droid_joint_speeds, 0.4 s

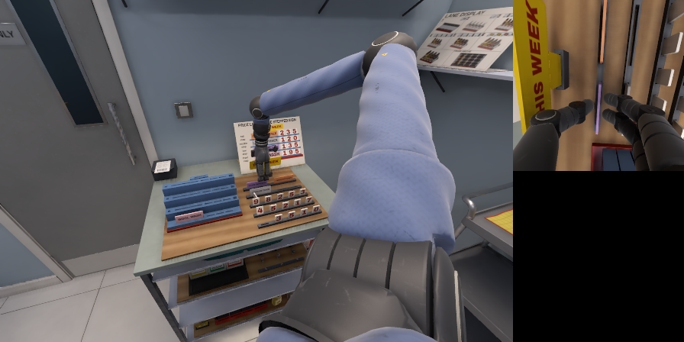R joints -26 114 3 101 -62 16 -35, 605 -734 937, 1 -1 -100, -83 56 -2, 15, tips 0 -19 177, 15 18 178, -15 18 178. Torso joints 680. Base. Head -51 33. Camera 110 -79 1515, 52 -65 -56, -78 -62 0

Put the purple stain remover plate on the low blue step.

[-0.09, -0.02, 0.02, -0.01, 0.06, -0.04, 0.01, 0.92, 0.000, 0.007, -0.003, 0.000, -0.004, -0.001, 0.000, -0.007, -0.002, 0.000, 0.000, 0.000, 0.000, 0.00, 0.00]
